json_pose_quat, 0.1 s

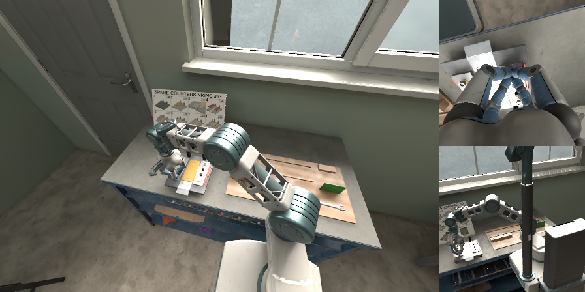R 380 489 62, 1 0 -100, 84 54 1, 6, tips 0 -12 157, 13 0 158, 0 13 158, -13 0 158. Base. Camera 16 181 729, 65 16 -74, 24 -97 0
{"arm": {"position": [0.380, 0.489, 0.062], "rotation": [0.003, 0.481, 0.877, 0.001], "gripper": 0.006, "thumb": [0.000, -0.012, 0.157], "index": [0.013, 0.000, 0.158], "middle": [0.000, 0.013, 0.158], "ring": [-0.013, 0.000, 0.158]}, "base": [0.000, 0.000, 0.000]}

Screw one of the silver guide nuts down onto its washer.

{"arm": {"position": [0.380, 0.489, 0.059], "rotation": [0.003, 0.685, 0.728, 0.000], "gripper": 0.000, "thumb": [0.000, -0.011, 0.157], "index": [0.009, 0.000, 0.157], "middle": [0.000, 0.010, 0.157], "ring": [-0.011, 0.000, 0.157]}}
